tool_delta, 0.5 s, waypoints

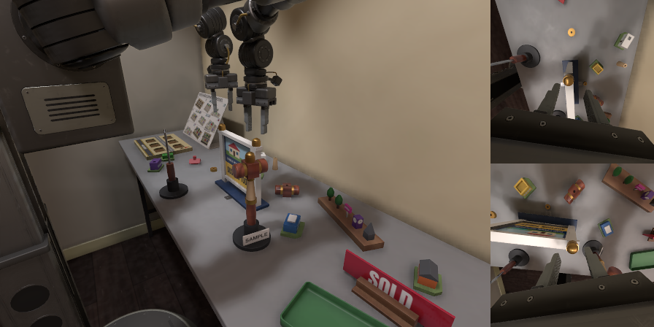R 28 207 760, 0 100 0, 79 0 -61, 45. L -88 181 961, 0 100 0, 96 0 28, 46. Camera 489, -1 39 92, 100 3 0

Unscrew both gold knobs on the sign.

R500501500500500500500 L497492524500500596500
